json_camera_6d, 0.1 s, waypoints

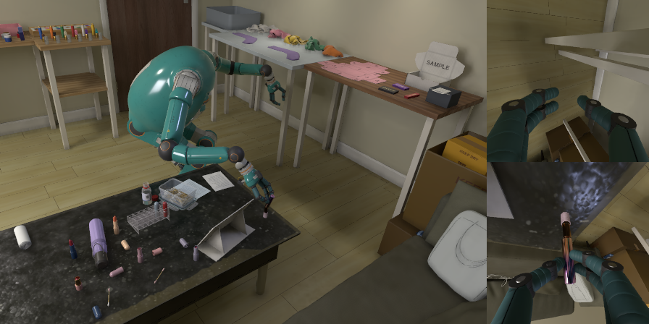R 104 156 1556, 57 79 20, 41 -50 76, 9, tips 0 -13 145, 12 11 146, -12 16 147. L 240 -395 2369, 43 70 57, 77 -62 18, 27, tips 0 23 145, 12 -21 146, -12 -21 146. Base. Camera 1438, 6 -86 -51
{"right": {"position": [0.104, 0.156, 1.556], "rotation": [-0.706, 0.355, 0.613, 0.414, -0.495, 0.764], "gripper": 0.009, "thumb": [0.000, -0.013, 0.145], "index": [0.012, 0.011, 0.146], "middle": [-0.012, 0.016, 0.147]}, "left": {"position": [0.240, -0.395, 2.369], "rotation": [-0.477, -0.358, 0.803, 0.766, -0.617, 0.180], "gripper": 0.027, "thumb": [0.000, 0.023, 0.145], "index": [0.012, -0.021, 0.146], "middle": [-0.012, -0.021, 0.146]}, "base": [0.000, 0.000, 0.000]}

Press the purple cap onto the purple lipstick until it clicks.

{"right": {"position": [0.099, 0.155, 1.559], "rotation": [-0.691, 0.375, 0.618, 0.413, -0.497, 0.763], "gripper": 0.000, "thumb": [0.000, -0.006, 0.143], "index": [0.012, 0.007, 0.145], "middle": [-0.012, 0.009, 0.145]}, "left": {"position": [0.240, -0.395, 2.369], "rotation": [-0.475, -0.366, 0.800, 0.770, -0.612, 0.178], "gripper": 0.028, "thumb": [0.000, 0.024, 0.145], "index": [0.012, -0.022, 0.146], "middle": [-0.012, -0.022, 0.146]}, "base": [0.000, 0.000, 0.000]}
